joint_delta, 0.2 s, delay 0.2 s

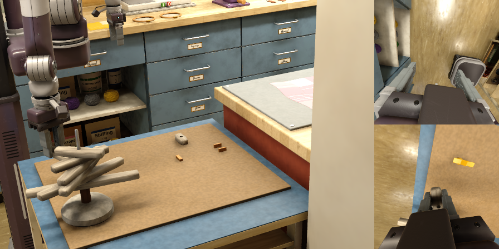R joints 113 20 51 95 -1 13 134, -61 -479 124, -1 -1 -100, 91 42 -1, 27. L joints 43 48 24 73 0 34 -43, 398 503 130, 0 0 -100, 0 -100 0, 94. Torso joints 754. Base. Camera -216 -1813 737, 34 85 -40, 92 -39 -5

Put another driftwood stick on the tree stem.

R450490409450506649279473 B500500500
